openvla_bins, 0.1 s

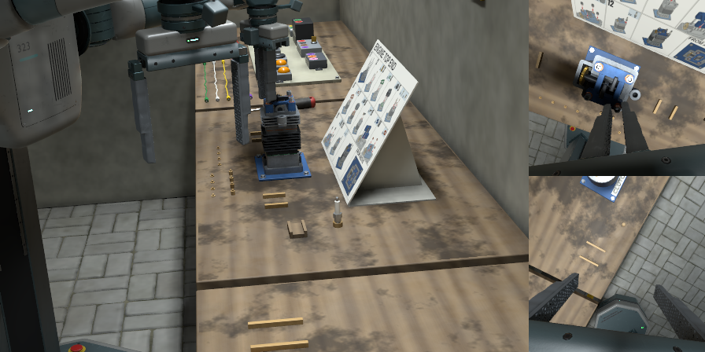R -95 -45 1203, 6 93 36, -91 20 -36, 128. L 7 -188 1975, 6 93 36, 57 27 -78, 17. Base. Camera 734, -6 -93 -36

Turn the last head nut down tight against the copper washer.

128 128 128 128 128 128 255 128 128 128 126 89 113 34 128 128 128
